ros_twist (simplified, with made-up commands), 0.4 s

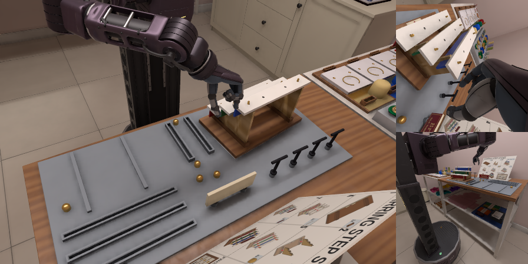R 583 -100 998, 41 5 -91, -5 100 3, 25, tips 13 13 105, 13 65 106, 6 36 63, -8 34 55, -18 32 50. Base. Camera 938 -425 1399, -57 40 -72, 51 86 8

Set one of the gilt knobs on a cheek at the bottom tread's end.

twist: {linear: {x: 0.092, y: -0.062, z: -0.172}, angular: {x: -0.04, y: 0.00, z: -0.08}}
gripper: {position: 0.025}
thumb: {thumb_x: 0.000, thumb_y: 0.000, thumb_z: 0.000}
index: {index_x: 0.000, index_y: 0.000, index_z: 0.000}
middle: {middle_x: 0.000, middle_y: 0.000, middle_z: 0.000}
ring: {ring_x: 0.000, ring_y: 0.000, ring_z: 0.000}
little: {little_x: 0.000, little_y: 0.000, little_z: 0.000}
cmd_vel: {linear: {x: 0.000, y: 0.000}, angular: {z: 0.000}}
